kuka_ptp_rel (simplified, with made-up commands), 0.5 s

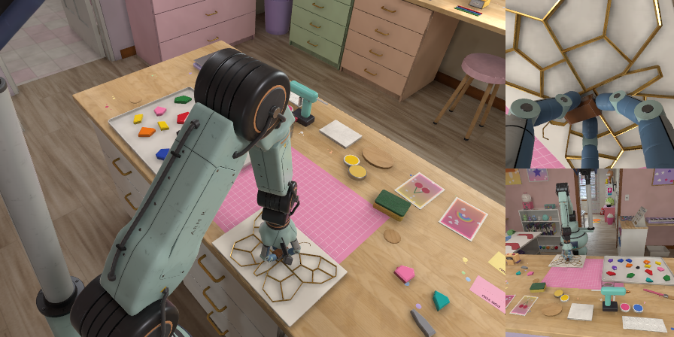R joints -9 30 127 -19 12 -94, 373 52 33, 7 -3 -100, -52 85 -7, 22, tips 0 -20 146, 14 8 145, -17 10 146. Torso joints 270. Base. Camera -42 -287 891, 48 52 -71, 75 -66 2

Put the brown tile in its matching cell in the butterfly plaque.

PTP_REL {A1 -0.26, A2 0.39, A3 -0.30, A4 -2.20, A5 0.29, A6 2.92}
GRIP(7.0)
